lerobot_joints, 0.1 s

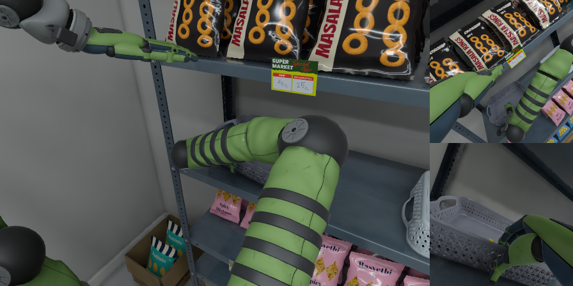R joints -10 58 42 104 57 -86 -56, 659 91 41, 46 -6 -89, 85 -27 46, 33, tips 15 17 147, 23 65 144, 6 65 144. L joints -40 -21 13 116 140 -59 -137, 355 91 392, 23 -7 -97, -94 26 -24, 31, tips 62 -122 85, 27 -162 112, 4 -173 119. Torso joints 512. Camera 13 -332 606, 67 53 -52, 58 -81 -7
{"right_j1.pos": -10.2, "right_j2.pos": 58.0, "right_j3.pos": 41.7, "right_j4.pos": 104.1, "right_j5.pos": 57.4, "right_j6.pos": -86.0, "right_j7.pos": -55.7, "right_grip.pos": 28, "right_thumb_x.pos": 14.9, "right_thumb_y.pos": 16.8, "right_thumb_z.pos": 146.5, "right_index_x.pos": 23.4, "right_index_y.pos": 64.9, "right_index_z.pos": 143.7, "right_middle_x.pos": 5.9, "right_middle_y.pos": 65.4, "right_middle_z.pos": 143.8, "left_j1.pos": -40.3, "left_j2.pos": -20.5, "left_j3.pos": 12.7, "left_j4.pos": 116.3, "left_j5.pos": 140.0, "left_j6.pos": -59.0, "left_j7.pos": -137.3, "left_grip.pos": 26, "left_thumb_x.pos": 62.2, "left_thumb_y.pos": -122.3, "left_thumb_z.pos": 84.9, "left_index_x.pos": 27.1, "left_index_y.pos": -162.1, "left_index_z.pos": 112.4, "left_middle_x.pos": 4.1, "left_middle_y.pos": -173.5, "left_middle_z.pos": 118.8, "t1.pos": 511.7}

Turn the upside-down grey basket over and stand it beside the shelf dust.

{"right_j1.pos": -10.6, "right_j2.pos": 55.4, "right_j3.pos": 43.1, "right_j4.pos": 104.3, "right_j5.pos": 59.9, "right_j6.pos": -86.1, "right_j7.pos": -57.6, "right_grip.pos": 32, "right_thumb_x.pos": 14.9, "right_thumb_y.pos": 12.8, "right_thumb_z.pos": 146.2, "right_index_x.pos": 23.3, "right_index_y.pos": 68.9, "right_index_z.pos": 143.7, "right_middle_x.pos": 5.8, "right_middle_y.pos": 69.0, "right_middle_z.pos": 143.5, "left_j1.pos": -40.3, "left_j2.pos": -20.5, "left_j3.pos": 12.7, "left_j4.pos": 116.3, "left_j5.pos": 140.0, "left_j6.pos": -59.0, "left_j7.pos": -137.3, "left_grip.pos": 26, "left_thumb_x.pos": 62.9, "left_thumb_y.pos": -121.9, "left_thumb_z.pos": 85.0, "left_index_x.pos": 27.1, "left_index_y.pos": -161.8, "left_index_z.pos": 112.7, "left_middle_x.pos": 4.0, "left_middle_y.pos": -173.6, "left_middle_z.pos": 118.7, "t1.pos": 511.7}
